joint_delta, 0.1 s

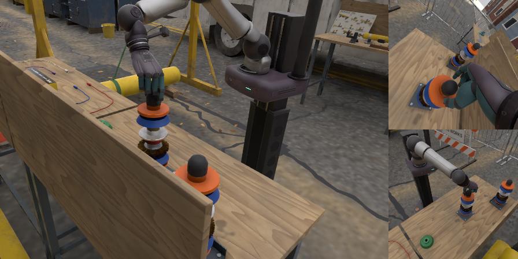R joints 13 52 38 59 7 69 -83, 636 172 293, 1 0 -100, -3 100 0, 38, tips 15 10 124, 15 83 125, 7 43 74, -10 40 66, -21 39 60. Torso joints 803. Base. Camera 1011 939 653, -50 -72 -48, -84 54 6

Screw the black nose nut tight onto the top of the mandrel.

R485536512438480585439500t501500500i500500500m500500500r500500500l500501500 B500500500
